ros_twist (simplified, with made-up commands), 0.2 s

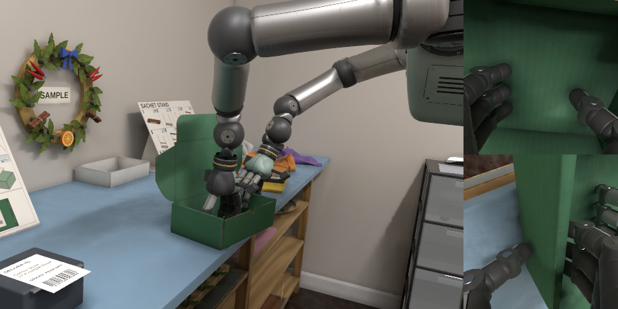R 510 -99 42, 22 42 -88, 13 88 45, 23, tips 0 -18 143, 23 23 147, 0 22 147, -23 21 147. L 522 47 22, 6 -2 -100, 17 98 -1, 59, tips 0 39 144, 23 -37 147, 0 -38 146, -23 -37 147. Base. Camera 115 974 391, 38 -91 -18, -91 -40 8

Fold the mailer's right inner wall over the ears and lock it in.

right_twist: {linear: {x: 0.009, y: 0.015, z: -0.006}, angular: {x: -0.70, y: 0.17, z: -0.07}}
right_gripper: {position: 0.022}
right_thumb: {thumb_x: 0.000, thumb_y: 0.000, thumb_z: -0.005}
right_index: {index_x: 0.000, index_y: 0.000, index_z: 0.000}
right_middle: {middle_x: 0.000, middle_y: 0.000, middle_z: 0.000}
right_ring: {ring_x: 0.000, ring_y: 0.000, ring_z: 0.000}
left_twist: {linear: {x: 0.000, y: -0.002, z: 0.000}, angular: {x: 0.00, y: 0.00, z: 0.00}}
left_gripper: {position: 0.060}
left_thumb: {thumb_x: 0.000, thumb_y: 0.000, thumb_z: 0.000}
left_index: {index_x: 0.000, index_y: 0.000, index_z: 0.000}
left_middle: {middle_x: 0.000, middle_y: 0.000, middle_z: 0.000}
left_ring: {ring_x: 0.000, ring_y: 0.000, ring_z: 0.000}
cmd_vel: {linear: {x: 0.000, y: 0.000}, angular: {z: 0.00}}
